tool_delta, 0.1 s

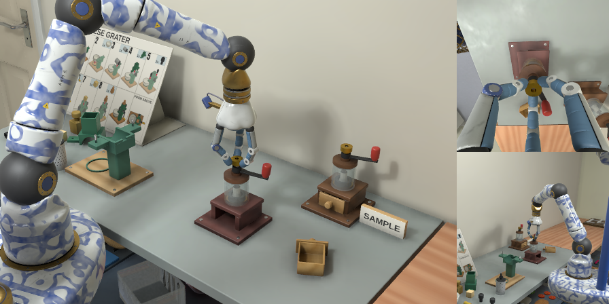R 17 678 1226, 0 100 0, 95 0 31, 21, tips 0 -17 146, 18 7 147, -16 10 146. Base. Camera 1708, 0 47 88, 100 0 0

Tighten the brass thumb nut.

R498502498500499553485t500518490i471490483m523486486 B500500500
